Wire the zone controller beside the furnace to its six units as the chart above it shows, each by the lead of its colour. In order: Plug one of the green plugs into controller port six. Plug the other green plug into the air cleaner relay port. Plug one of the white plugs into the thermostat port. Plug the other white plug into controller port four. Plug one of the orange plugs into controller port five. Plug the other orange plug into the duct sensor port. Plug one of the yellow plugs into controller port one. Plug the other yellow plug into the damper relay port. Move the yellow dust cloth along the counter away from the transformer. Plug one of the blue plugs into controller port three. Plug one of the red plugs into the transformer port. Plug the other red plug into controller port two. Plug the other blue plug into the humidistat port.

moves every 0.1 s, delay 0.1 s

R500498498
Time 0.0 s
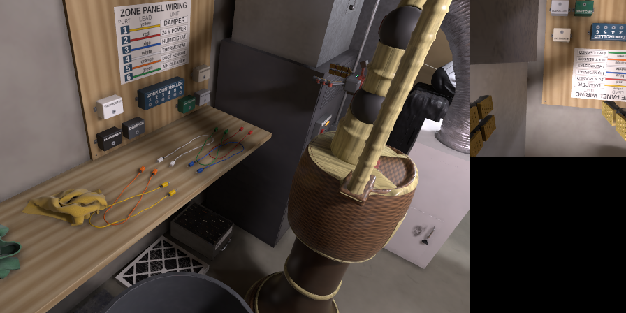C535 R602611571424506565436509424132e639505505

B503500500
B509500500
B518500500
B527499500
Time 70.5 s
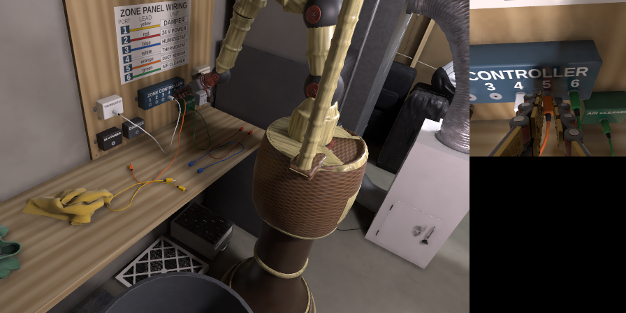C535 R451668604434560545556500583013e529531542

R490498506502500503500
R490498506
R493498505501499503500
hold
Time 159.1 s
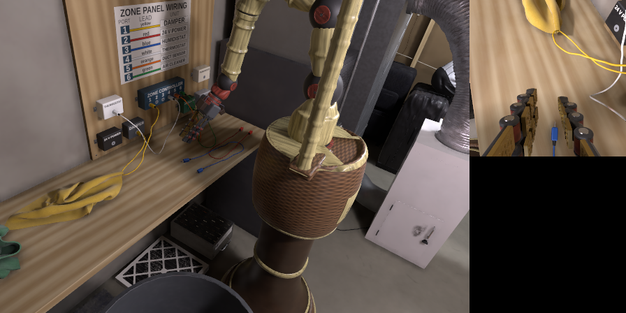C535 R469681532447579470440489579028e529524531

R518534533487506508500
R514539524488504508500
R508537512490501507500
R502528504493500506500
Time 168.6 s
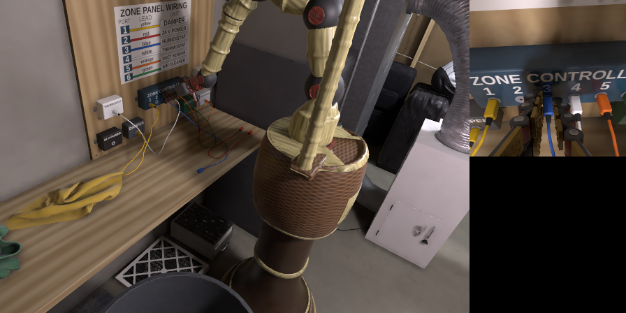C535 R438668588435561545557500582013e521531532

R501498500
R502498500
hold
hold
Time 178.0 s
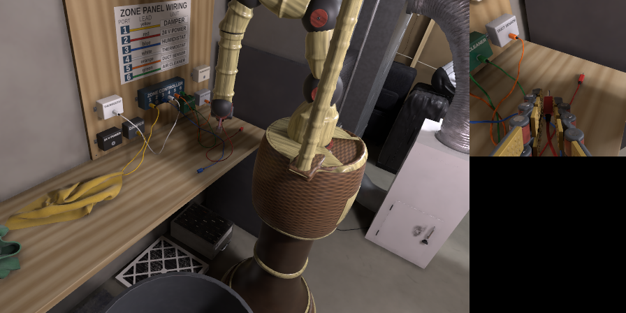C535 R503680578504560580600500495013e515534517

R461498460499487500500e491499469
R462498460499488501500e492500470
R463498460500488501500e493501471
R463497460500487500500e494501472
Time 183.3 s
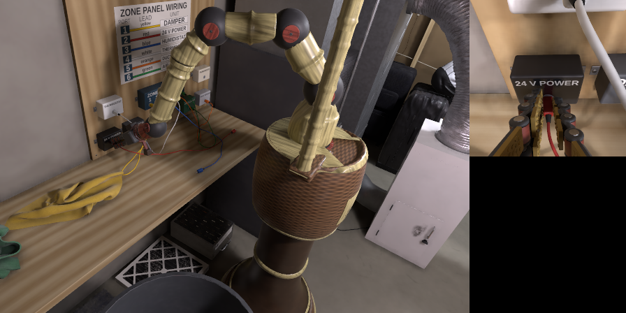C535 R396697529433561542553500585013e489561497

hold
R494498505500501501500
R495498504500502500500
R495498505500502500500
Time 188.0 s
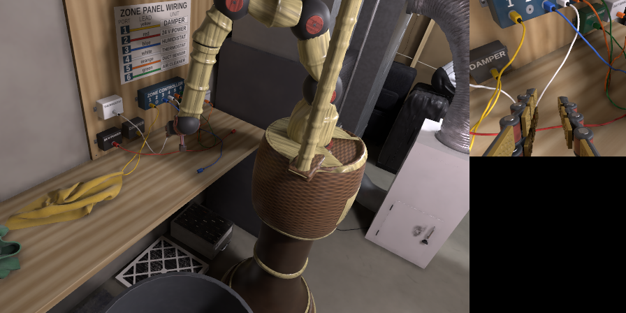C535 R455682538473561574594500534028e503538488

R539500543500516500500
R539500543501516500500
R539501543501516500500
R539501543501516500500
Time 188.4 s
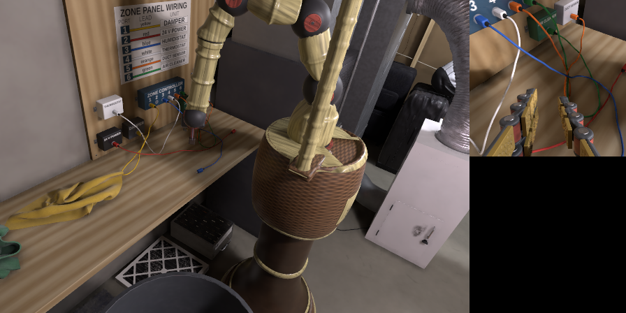C535 R469682553488561578599501515028e504538498

R540501543500516500500
R540501543500516499500
R539500542501516500500
R538500542501516500500
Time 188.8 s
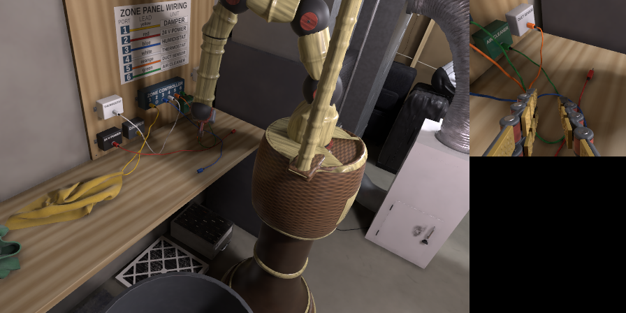C535 R488684572508562578599500490028e505538512

R538500542501516500500
R538501542500516500500
R538506542500516500500
R535512541501515500500
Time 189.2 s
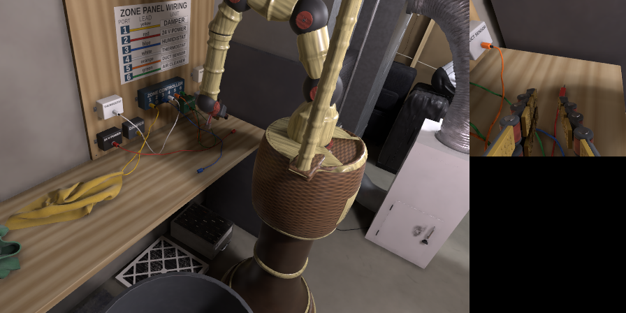C535 R504684589526561575595500467028e509539527

R525525535501515500500
R514535526500514500500
R504536515500511500500
R498528506501507500500
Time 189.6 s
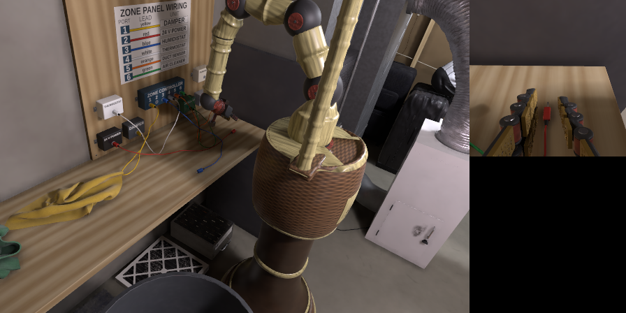C535 R515695604541561567585500448028e508550542

R498515501501503500500
hold
hold
hold
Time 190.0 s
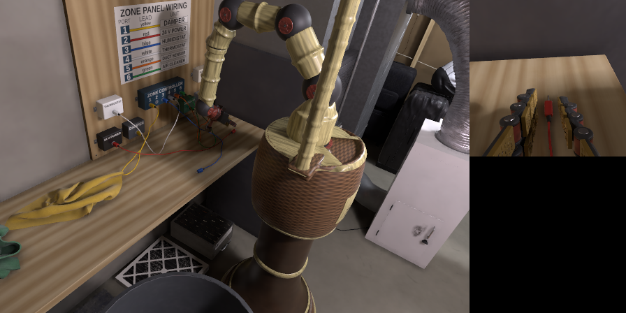C535 R515703605546560565582500442028e505558545

hold
hold
R500500500
R500500500
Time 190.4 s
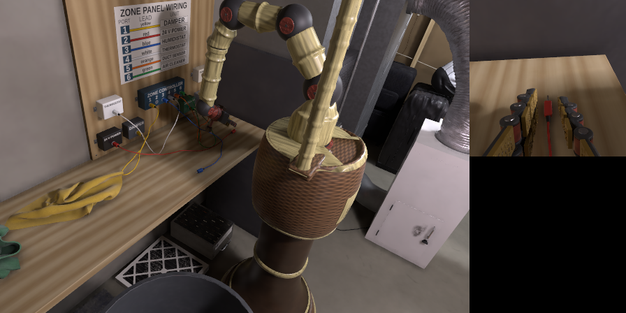C535 R515703605546561565582500442028e505558545

hold
hold
hold
R504504504
R506509507500501500500
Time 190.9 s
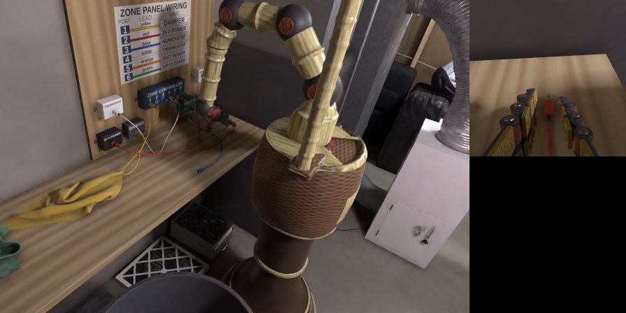C535 R514703605546561565582500442028e505559545

R508514509
R506516510
R505516506
R503513503
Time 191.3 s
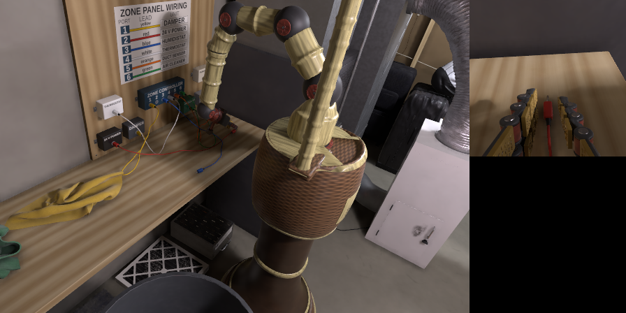C535 R517709609547561564581500441028e505564548

R502510500
R501507499
hold
R501501499499500501472
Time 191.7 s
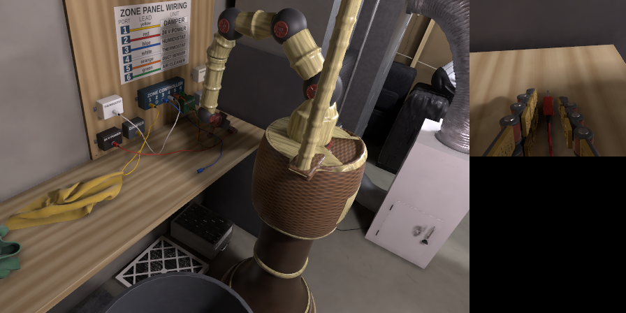C535 R518714610547560565581500441028e504569550

Re502505498
hold
hold
hold
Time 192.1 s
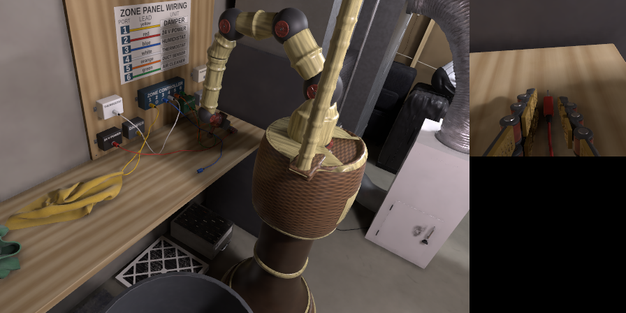C535 R518714610546561565581501441028e505569550

hold
hold
hold
hold
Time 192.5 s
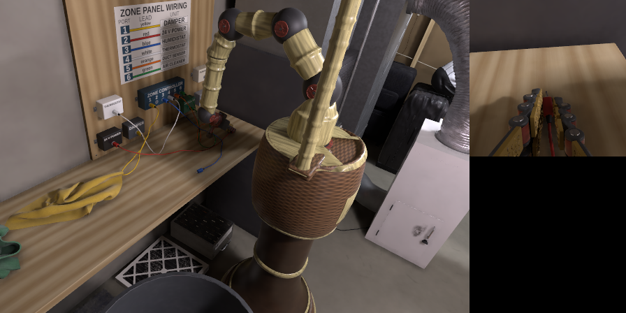C535 R517714610546561565581501441014e505569549

hold
hold
hold
R501487497500498499500
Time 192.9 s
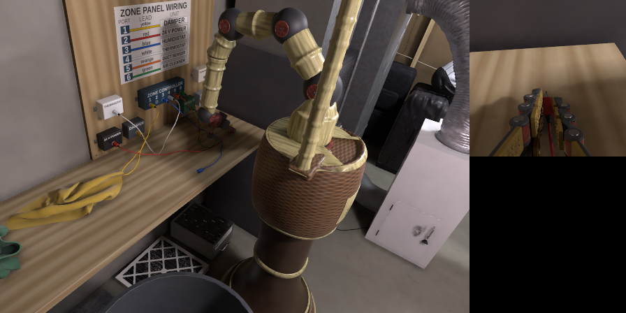C535 R517714610546561565581501441013e505569549

R500472495500495499500
R497458494500490500500
R497454493500485500500
R496452492500482500500
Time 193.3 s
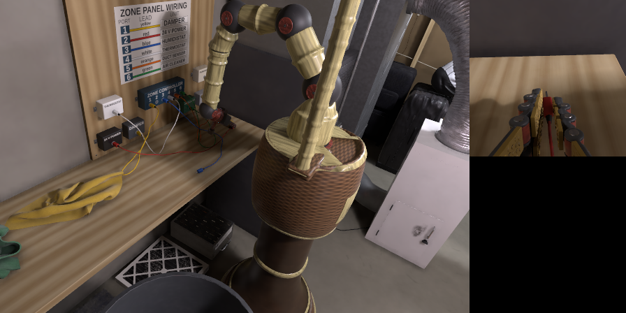C535 R516704608541561568586500448013e508559546

R494452492500482500500
R491455489500482499500
R486458485501482499500
R480464480501482500500
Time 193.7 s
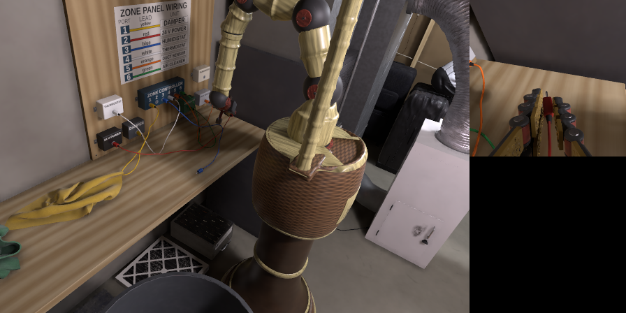C535 R513685604521561576596500473013e517539538

R475470475500482500500
R470479471500481500500
R467485469500481500500
R466490469500481500500
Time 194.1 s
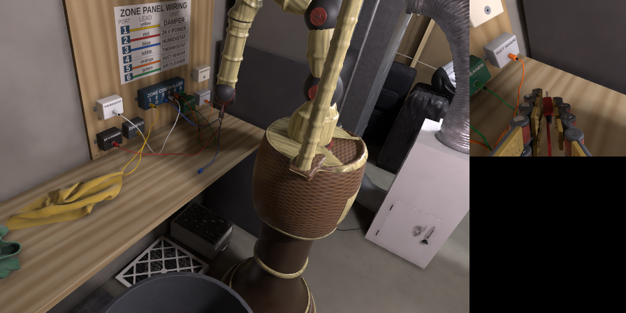C535 R502672594500561580600500500013e523528527

R465491469500481500500
R466491468499481501500
R466491468499481501500
R466491468499481500500
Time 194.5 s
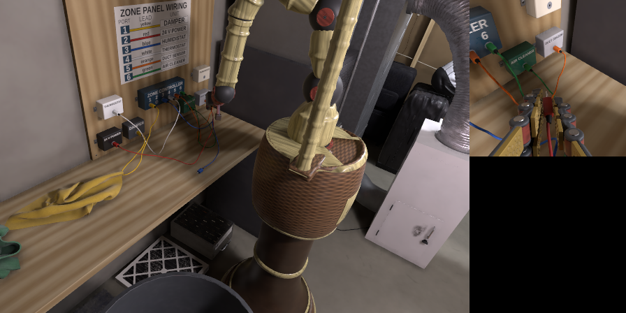C535 R488669583482560578597499524013e524524518

R465492468500480500500
R462493472500480501500
R459495478499480501500
R455498488499481500500
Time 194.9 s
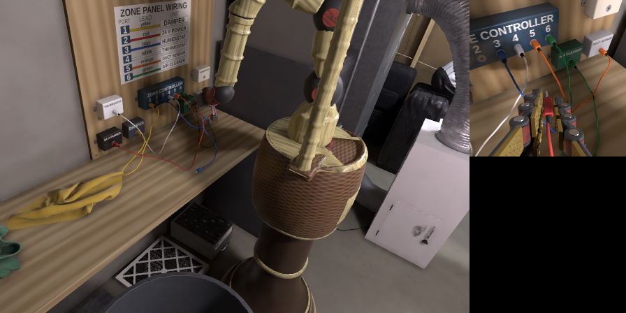C535 R471665569459560568585499552013e525522512

R454501498499481500500
R455505509499481501500
R459507516499481501500
R468507518500486501500
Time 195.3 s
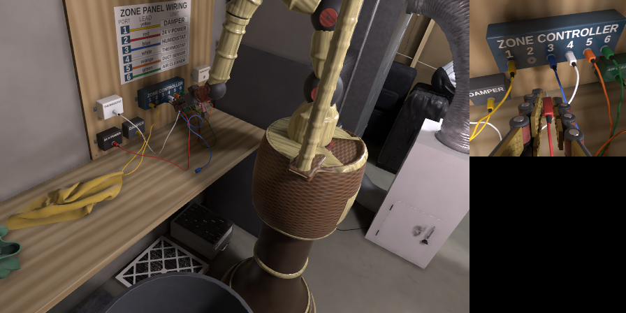C535 R454666567444561556571499571013e524524517

R477505516500491501500
R488502509
R496499503
R501498500500500500500
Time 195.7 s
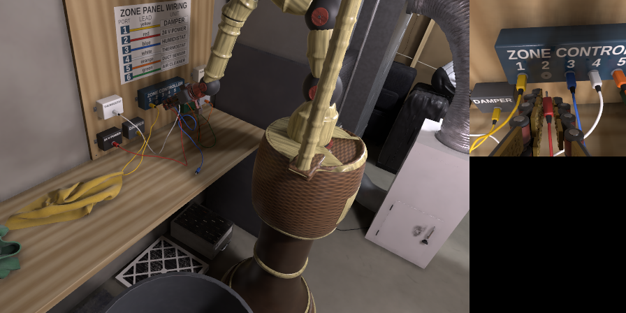C535 R441669574434560545557500582013e522529524

hold
R501499502
hold
hold
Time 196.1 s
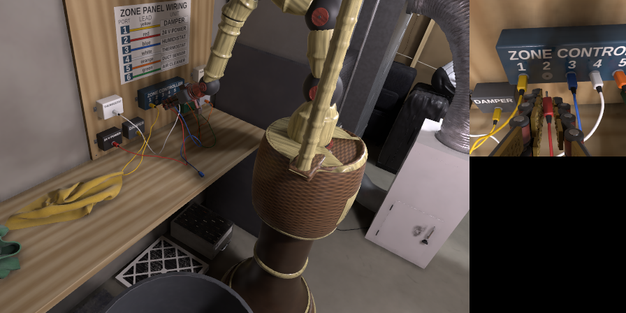C535 R441669574434561545557500582013e521529524

hold
hold
hold
hold
R498497502
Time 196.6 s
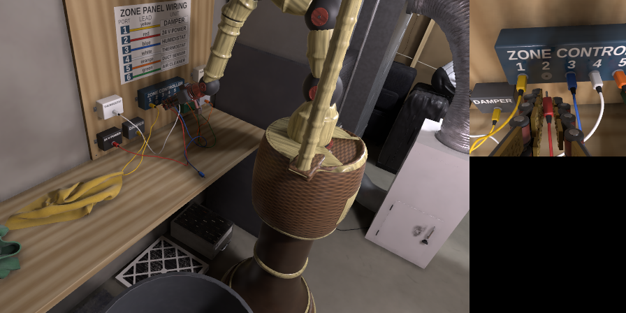C535 R441669574434561545557500582013e521529524

R495496504500501500500
R492495506499502499500
R492496506
R493497506
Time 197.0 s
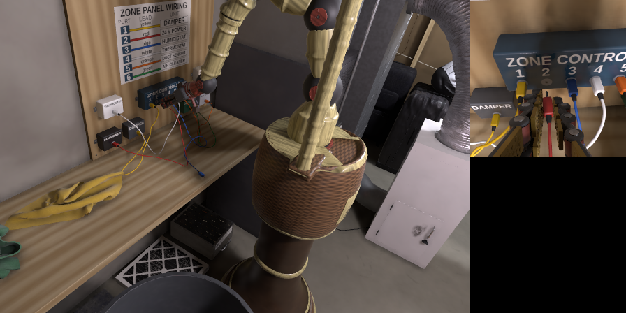C535 R438668576436561546558500582013e521529524

R494498505
R495498505
R496498504
R497498503
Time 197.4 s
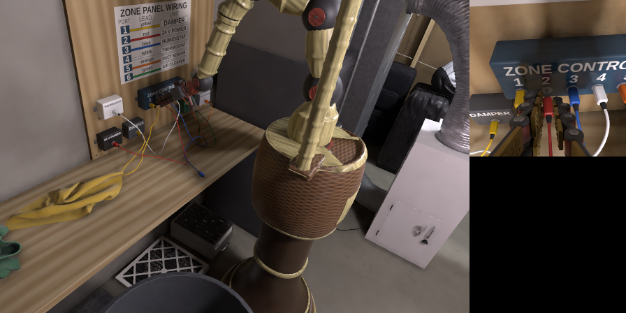C535 R435668578436562546558500581013e519530525

R497498503
hold
hold
hold
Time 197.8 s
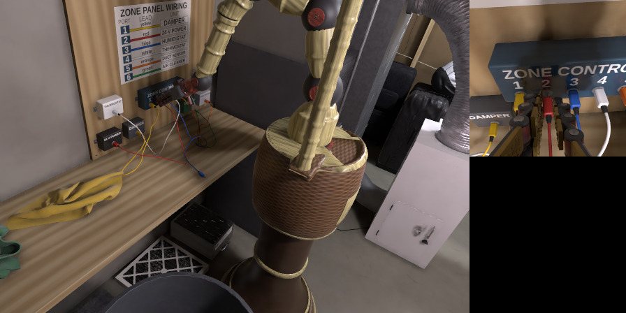C535 R434668579436562546558500581013e519530526

R497498503
R494498505
R493498506501500501500
R493498505
R492498506501501502500
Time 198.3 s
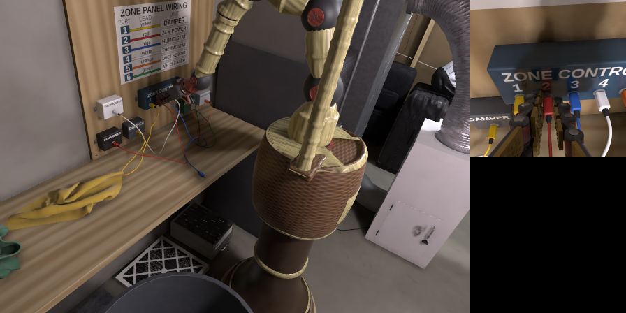C535 R433668579436562546558500581013e518531526

R491498506
R493498506501500502500
hold
hold
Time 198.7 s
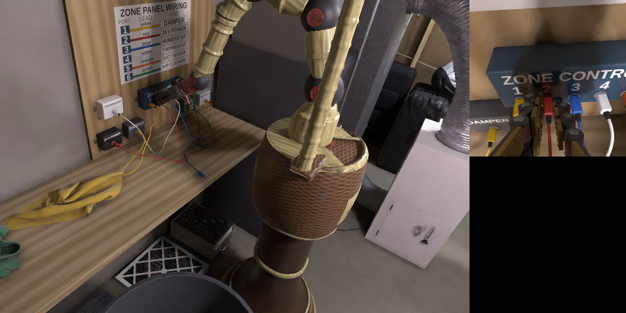C535 R432668580436562546559500581013e517531526

R498498503
R500498501
R501498501
R502497500
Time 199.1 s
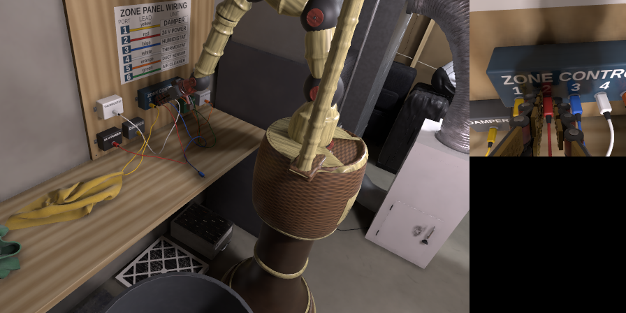C535 R432668580436561546558500581013e518531526

hold
hold
hold
R502497500500500501515
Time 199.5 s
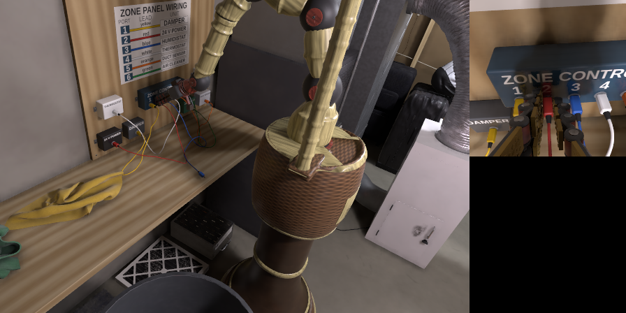C535 R432668580436561546558500581013e518531526

hold
hold
R502498500
hold
hold
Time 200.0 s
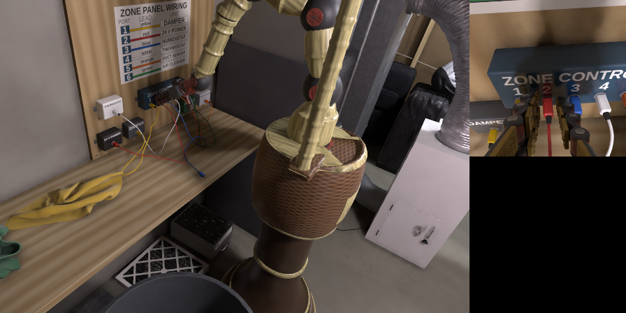C535 R432668580435560546558500581022e518531526

hold
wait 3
R503498500
hold
hold
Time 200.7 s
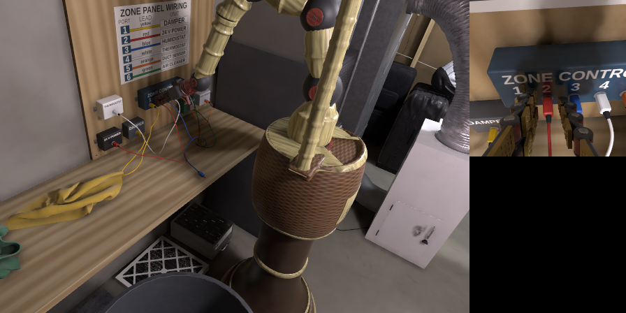C535 R432668580435560546558500581028e518531526

hold
R513494494
R524489487500499500500
R532485482500495500500
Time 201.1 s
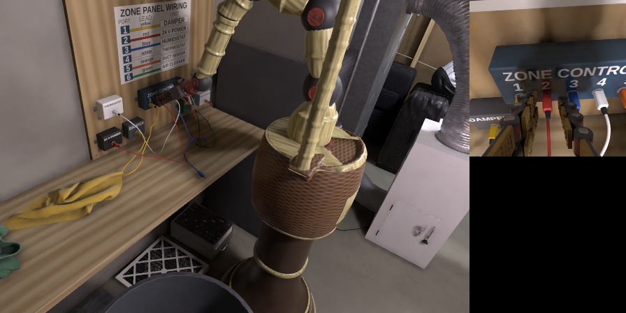C535 R435667578435561546558500581028e519530525

R532484481500489500500
R528488483500485499500
R521491487499482499500
R517492489499481499500
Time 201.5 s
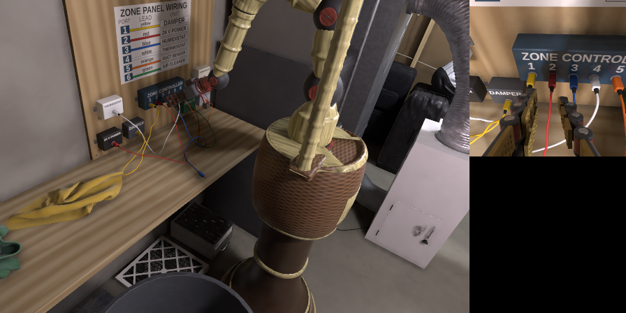C535 R447662569429561535544499590028e529523524

R517492489499481499500
R518491488500480499500
R519491487500480499500
R519491487499481500500
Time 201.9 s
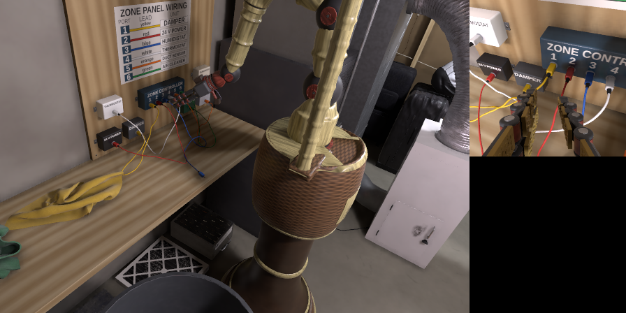C535 R454659564423562515518499598028e537518528

R519491488499481500500
R519492488500480499500
R518493488500480499500
R519494486499480499500
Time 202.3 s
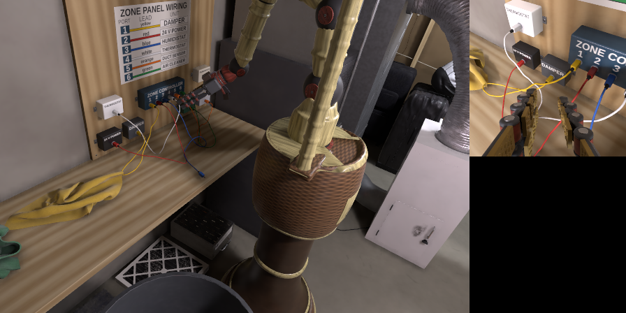C535 R461656559423563493491499600028e542515534

R519495486500481499500
R518497485500481499500
R517499484500480499500
R517502483500480499500
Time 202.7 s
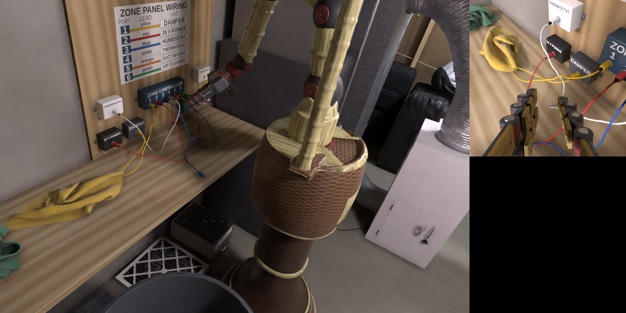C535 R468655553428564473464500593028e545513538

R516504483500481499500
R514506483500481499500
R512508483500480500500
R511511483500480500500
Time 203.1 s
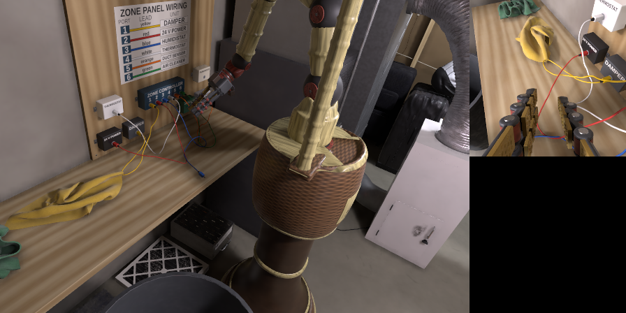C535 R474657546439565455440500580028e543515542

R510512483501481499500
R508512484501481499500
R507513484501481500500
R506515485501481500500
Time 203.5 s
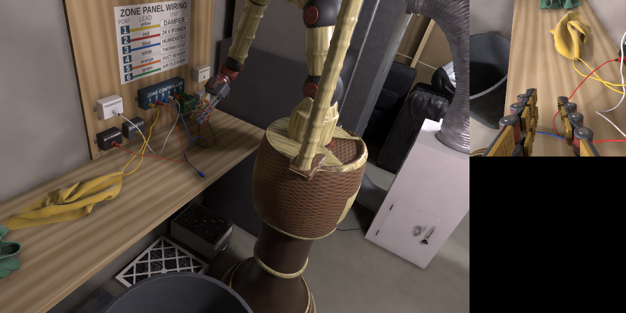C535 R477663539455566440420500560028e537520546

R506515485501481499500
R506515486501482499500
R506516486501482500500
R505516487501481500500
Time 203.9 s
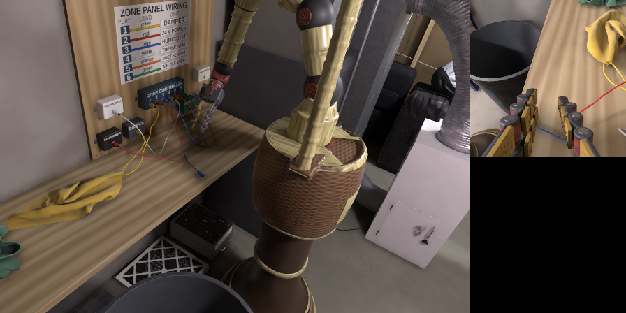C535 R479670533473567431407500536028e529526548

R505517488501481500500
R505518490501482500500
R505518491501482500500
R504518492501482500500
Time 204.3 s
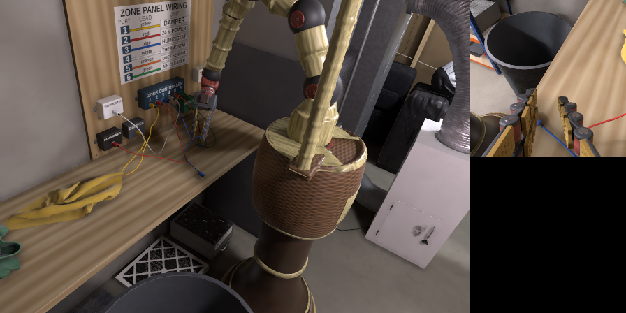C535 R480678528493568427400500510028e520534548

R504519493501481500500
R504520494501481500500
R504520496501482500500
R504520497501482501500
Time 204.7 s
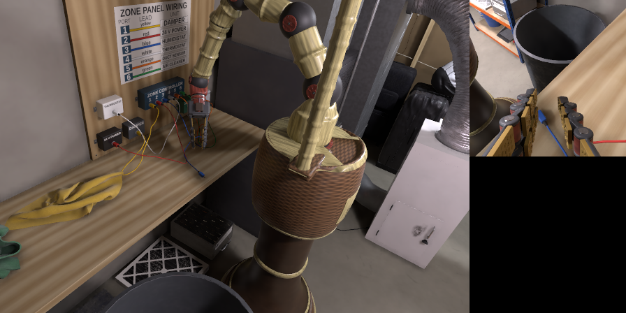C535 R481687525513569429402500482028e510542547

R503520499501482501500
R502519500501482501500
R502519500501482501500
R502517500501486501500
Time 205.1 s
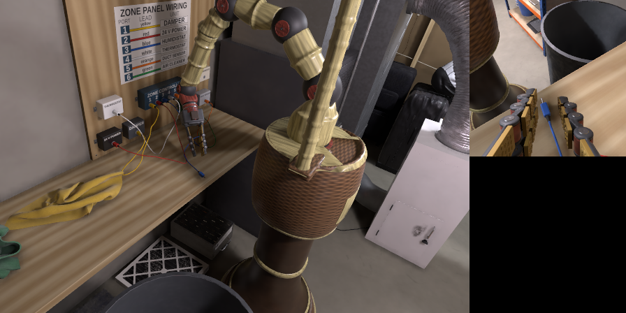C535 R481695524529570434409500459028e501552544

R502514500501490500500
R502507501501495500500
hold
hold
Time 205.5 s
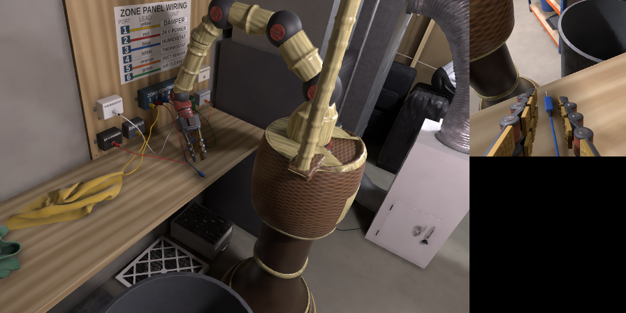C535 R482701524539570440416500445028e496558541

R502498500500500501500
hold
R501499500
hold
hold
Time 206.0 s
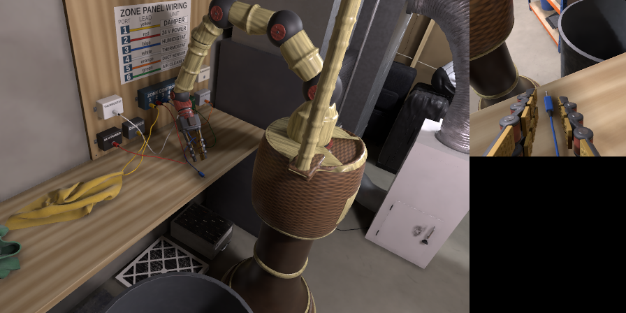C535 R482701524539571441416500445028e497557541

R503504497500498499500
R505511493499496499500
R507516490498495499500
R507518491498495499500
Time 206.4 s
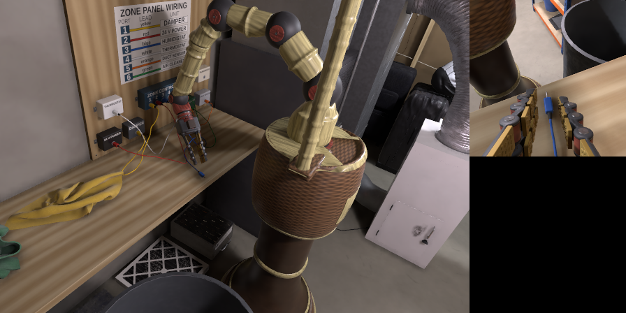C535 R483705522542570441418500442028e495560540

R505518494499496499500
R503516497
R502511500500499500500
R502506501
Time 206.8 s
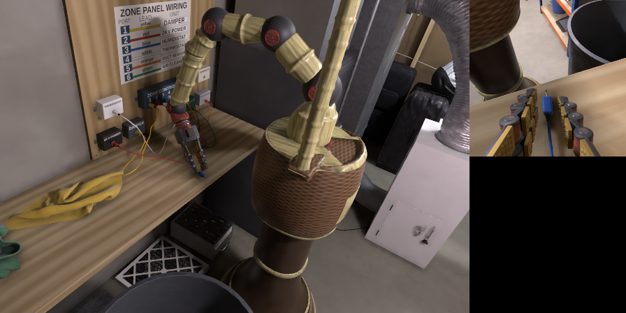C535 R484713520545568442421500438028e491568539

R502502500
R501500500
hold
hold
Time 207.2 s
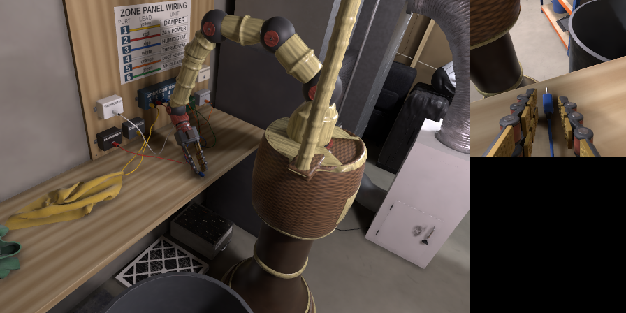C535 R484714520546568443422501438028e491570539

R501499500500500501472
hold
hold
hold
hold
